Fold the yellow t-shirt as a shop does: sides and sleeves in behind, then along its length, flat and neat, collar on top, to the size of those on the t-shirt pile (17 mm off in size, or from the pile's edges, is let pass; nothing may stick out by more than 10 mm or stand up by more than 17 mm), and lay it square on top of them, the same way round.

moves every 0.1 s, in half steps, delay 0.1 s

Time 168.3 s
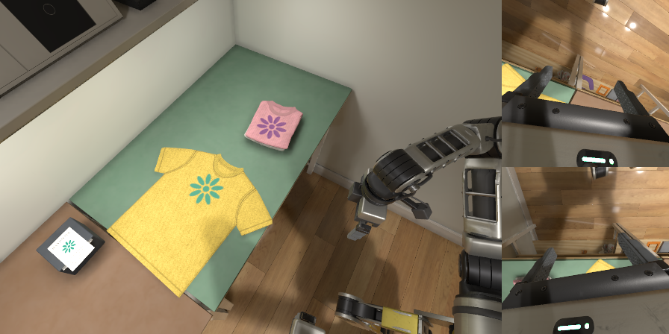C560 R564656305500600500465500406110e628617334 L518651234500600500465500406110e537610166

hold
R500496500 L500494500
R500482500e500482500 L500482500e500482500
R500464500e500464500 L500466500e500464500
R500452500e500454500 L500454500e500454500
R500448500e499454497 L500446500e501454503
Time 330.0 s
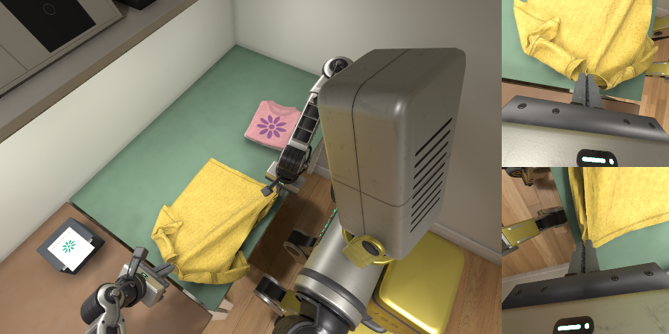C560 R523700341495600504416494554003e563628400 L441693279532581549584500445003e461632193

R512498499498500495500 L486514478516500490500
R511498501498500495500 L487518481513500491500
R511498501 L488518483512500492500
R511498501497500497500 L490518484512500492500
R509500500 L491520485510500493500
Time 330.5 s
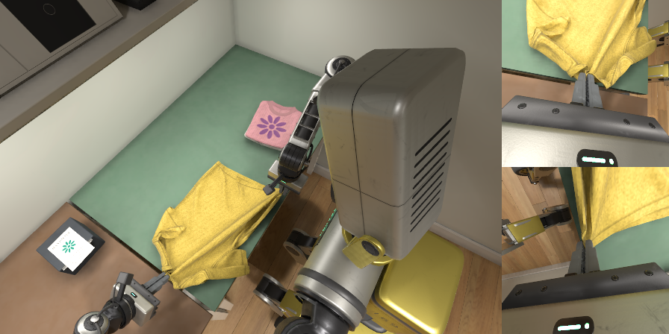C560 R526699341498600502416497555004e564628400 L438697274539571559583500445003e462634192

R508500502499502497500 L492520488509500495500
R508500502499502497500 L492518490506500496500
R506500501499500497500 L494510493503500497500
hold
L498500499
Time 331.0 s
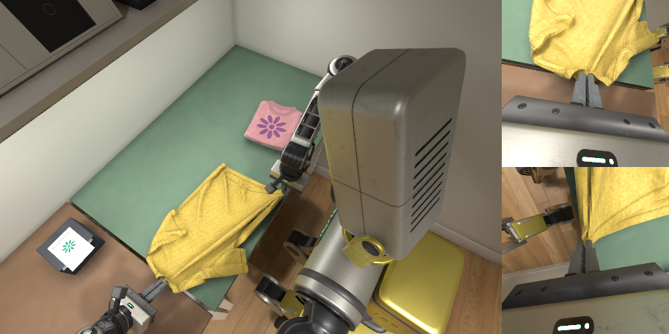C560 R528699341500600500416500555004e566628400 L436701272542564564583500445003e462636192

hold
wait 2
R492508498e488496497 L501502503
R484518497 L506504507
R479522497 L507504510
R480520495500500500512 L505504509500500500513e497494503
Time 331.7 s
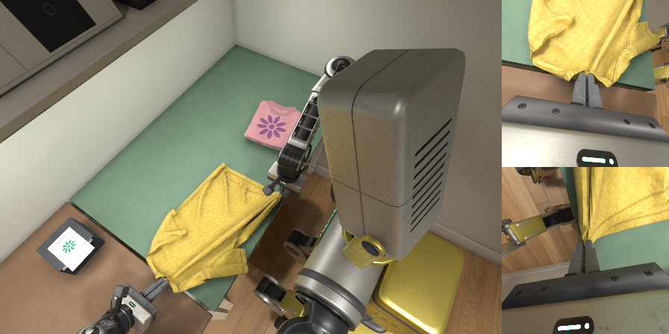C560 R525702341500600500416500555003e562629400 L437702273542564564583500445003e461636193

R488512497
R496504498500500500519 L499500502500500500516
R501500498 L501500498
R503498499 L499498497
R503490499 L496492494497500501500
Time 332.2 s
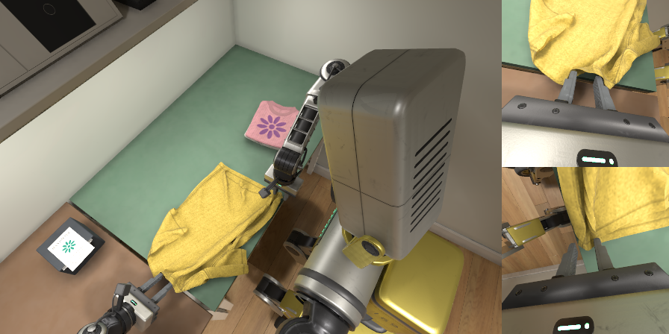C560 R524703340500600500416500555030e561630399 L437702273542564564583500445031e461636193

R503480499500500500504 L493484490497500503503
R504472500 L491476485497500503500
R504468500 L490472484494500504500
R504470500 L491474487494500504500
R503474499 L493478490494500504500
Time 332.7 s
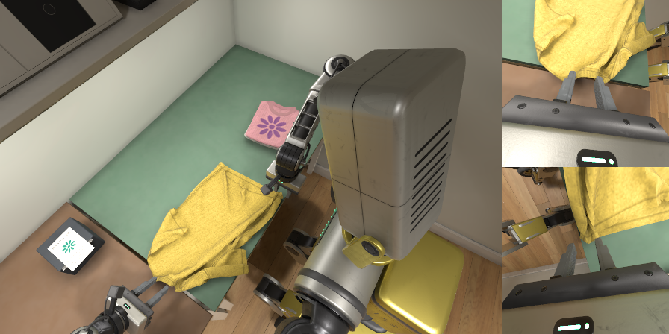C560 R525696340500600500416500555034e562626399 L434696270540568561583500445034e463634191

R500480504497500501500 L499480497493500506500
R496484509497500503503 L504476506490500507503
R493484515497500503500 L508474512488500508500
R490482517494500504500 L509470515485500509500
R490480517494500504500 L510466518484500510500
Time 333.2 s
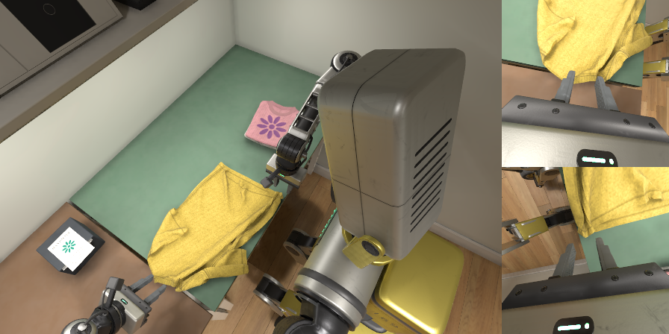C560 R524691342498600497416500555037e568624401 L435689271535577554584500445037e464632190

R489480519494500504500 L511462520483500512500
R488478521494500504500 L511460520482500511500
R486476522493500506500 L512458521480500511500
R486474522493500506500 L513456519479500512500
R487474523491500505500 L512456521481500513503e485472524
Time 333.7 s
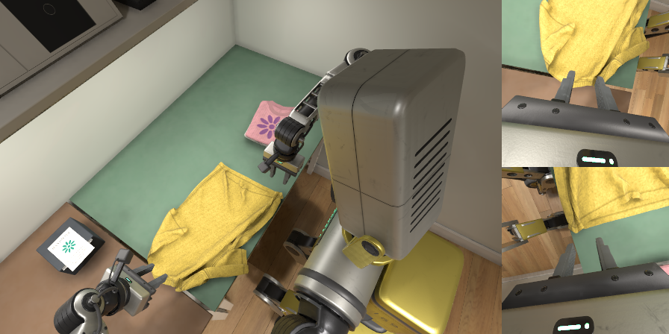C560 R520685348494599490416500555037e577624402 L439678277526588539584500445037e461628193

R487476523493500506500 L512456521481500513500e482468529
R488476521494500504503 L512456521481500513500e483466532
R488476521494500504500 L511458518481500513500
R489478519494500504500 L510460518482500511500
R489480519494500504500 L510462518482502510500
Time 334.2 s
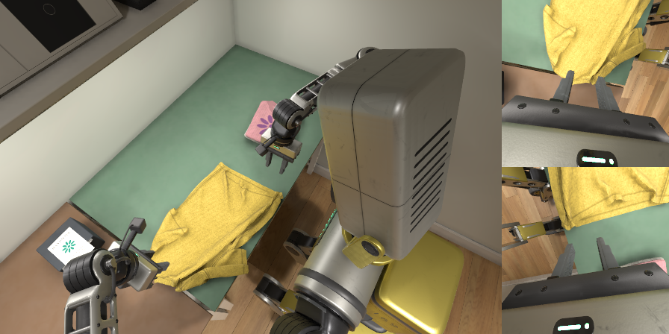C560 R517678354490598484416500555040e583623402 L442667282514596523584501445040e457619201

R490480517494500504500 L509466515485500509500
R493482516494500504500 L508470512488500508500
R495486511497500503500 L507476510489500506500
R495494506 L503486508494500504500
hold
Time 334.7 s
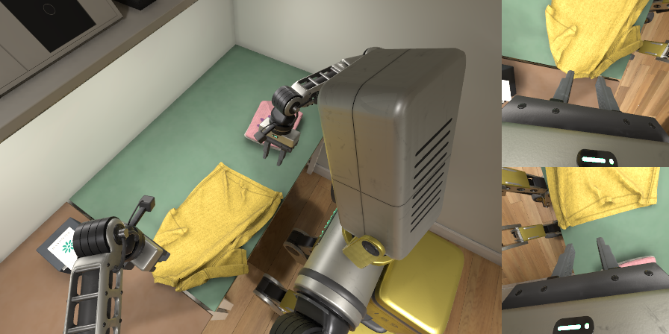C560 R515674358487597480416500555040e586624403 L443660285508599512584500445040e455613209

R500500500
hold
R498502499 L500502500
R486508502501500498500 L492514503498498499500
R473516507503500497500e468496498 L484526506496496498500
R460524510506500496500e457494498 L478536510494494499500
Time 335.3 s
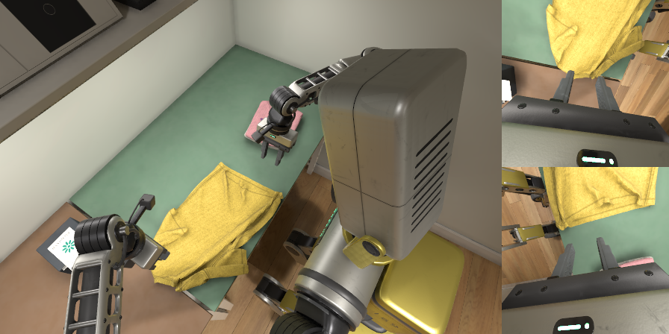C560 R512676358488598481416500555040e582623402 L442662286508599511584499446040e454614210

R453526511506500496497e450494495 L475542511494492499497
R448530513506500496497e444500492 L473548512495490498500
R442532515508500497500e441506490 L467550514495490498500e487508529
R441534515509500495500 L467552514492490498500e487504534
R438534516509500495500 L467556515492490498500e487506538
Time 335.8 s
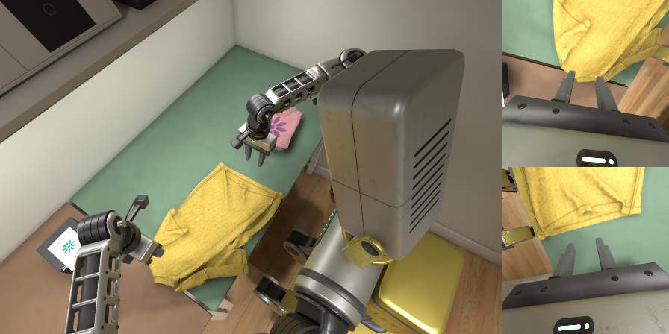C560 R498684362492599488416500555037e567624400 L434675289509599505589494454037e451616218

R438536516509500495500 L467558515492490498500e487514538
R438534516509500495497 L467556515494490499497
R441534515509500495500 L467554514495490498500
R441532515508500497500 L468550512495490498500
R445530514508500497500 L470546513494492499500
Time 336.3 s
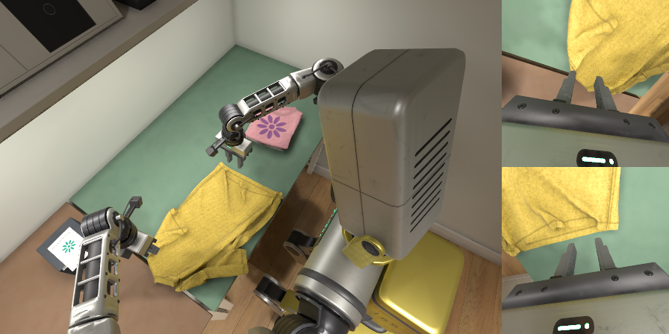C560 R481694366498600495416501555034e549627394 L425690293511599499592489463034e447621229

R450526512508500497500 L474544513494492499500
R458524510506500496500 L478538510496494498500
R467520509 L481532507496494498500
R480516506503500499500 L489522506
R493514501 L497516503
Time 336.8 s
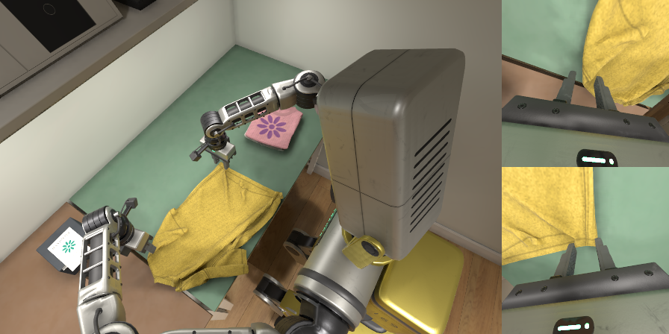C560 R471700369501600500416501555034e539631387 L420699296513599496594486469034e446626237

R500516500 L500516500
R502518501 L501520498
R500520500 L500520500
R500520500 L500520500
R500518500 L500518500
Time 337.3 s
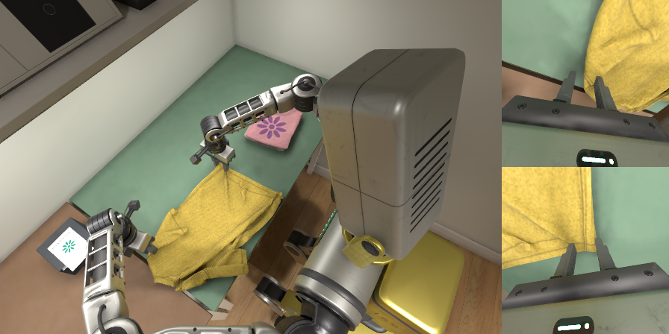C560 R471705369501600500416500555034e539633387 L420704296513599496594487469034e446628237

R500516500500500500494 L500514500500500500495
L502508501
R500504500500500500490 L504504500499500497496
L505504498498500495500
R499504502502500501497 L505504498498500495495
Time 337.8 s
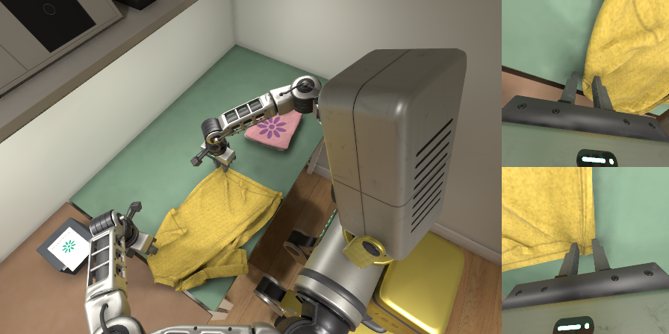C560 R471706369501600500416501555024e539634387 L420706295514599496594486469026e446629238

L507504499497500492500
R499504502500500500495 L507504499497500492496
L508504497497500492500
R499504502500502500495 L508504497498500490493
L508504497496500489500
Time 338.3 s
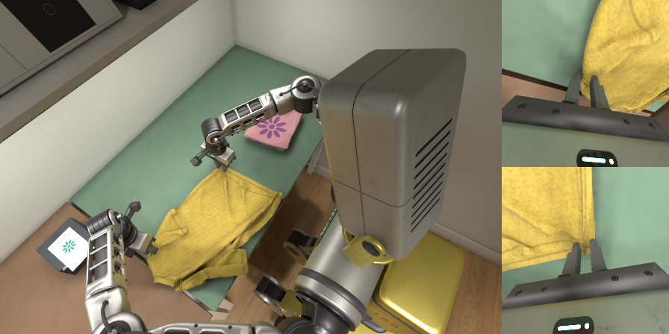C560 R471706369501600500416501555013e539634387 L421706295520598494593479469011e446630240

R500504500502500501497 L505504498496500489497
L508504497
R499504502500500500497 L505504498499500497497
L505506498
R500504500500500500504 L503506497498500499505
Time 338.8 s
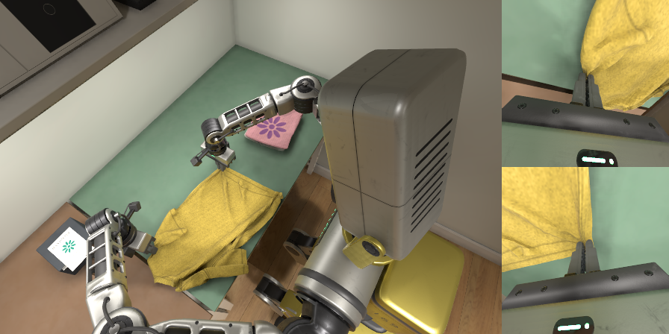C560 R471706369500600500416500555004e539634387 L422706295524597492592475469003e446631241

L503506497
hold
L503506497500500500497
R502504501500500500495
hold
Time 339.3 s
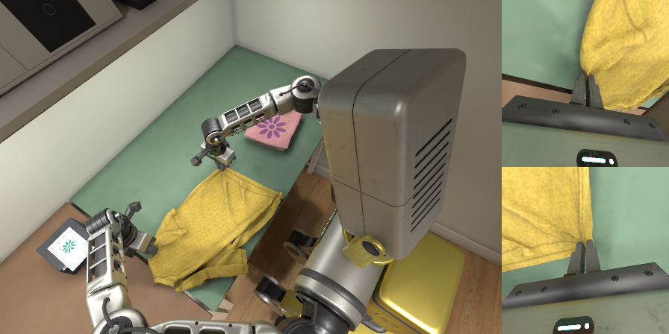C560 R471706369500600500416500555004e539634387 L423706295524597492592475469003e446631241

hold
hold
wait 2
R504492500 L505494494496506505500
R511478501 L509482491493510510500
R513466500 L509474489499510513500
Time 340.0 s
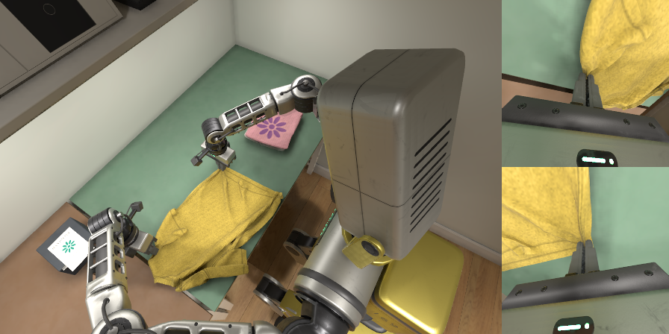C560 R472704369500600500416500555002e540633388 L424704294520597489591477466003e446629239

R516462499 L511470490504510511500e503470469
R516462494 L514468489506510507500e504472467
R519462493 L516466490506508505500e505476465
R519460491 L519466487505508504500
R522460490 L522464486504508506500
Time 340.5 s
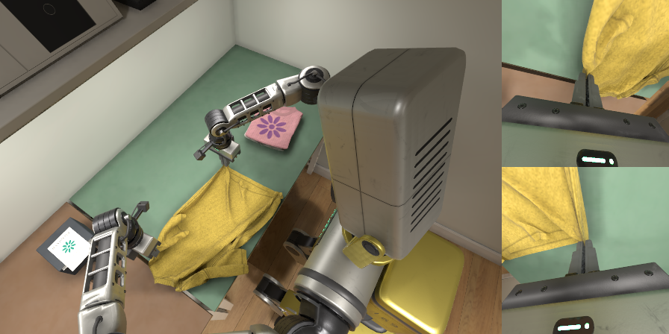C560 R476695368500600500416500555002e543628390 L427697291513599492590485459002e447623232

R525460489 L525464485504508506500
R526458487 L526462486506508505500
R526456486 L527462484505508504500
R530456483 L528462482504506506500
R532456484 L530462483504506506500
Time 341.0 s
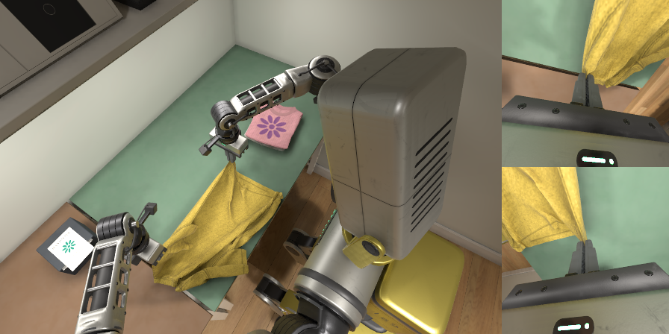C560 R484682364500600500416500555002e550621393 L435686286506600496587493451002e450618220

R532456482e522472506 L532462482505506504500
R531454481e521470503 L532462482503506503500
R532456482 L532460482503506503500
R532456482 L532460484503506503500
R532454482 L532460484501504503500
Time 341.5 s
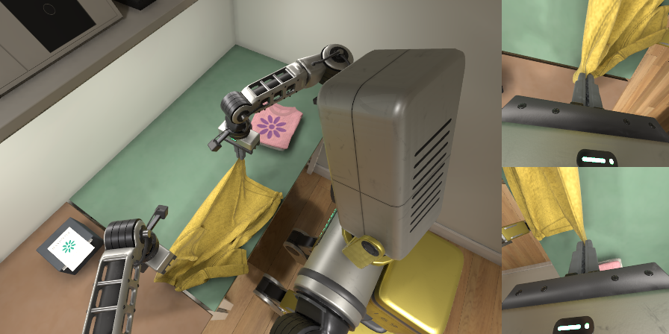C560 R493670359500600500416500555002e555614394 L444675281501600500584499446002e454616210

R530454483 L529460485499502502500e513482482
R529454485 L528458486501502503500
R528454486 L527460488
R527454488 L526460487
R526454492 L522460490
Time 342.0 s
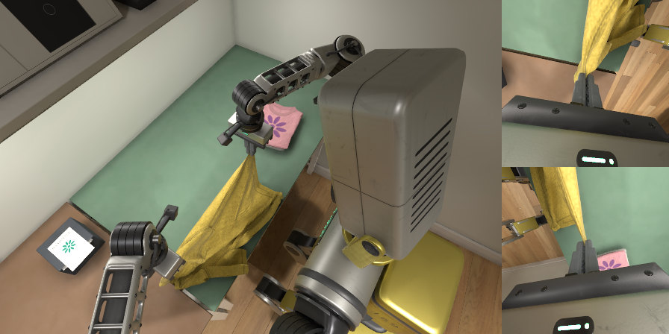C560 R500659355500600500416500555002e559610394 L451665278499600500584501445002e456613206

R525456494 L523460493
R523456493 L522460495
R522458495 L521462497
R521458497e520476496 L521464498
R521460498 L519466498
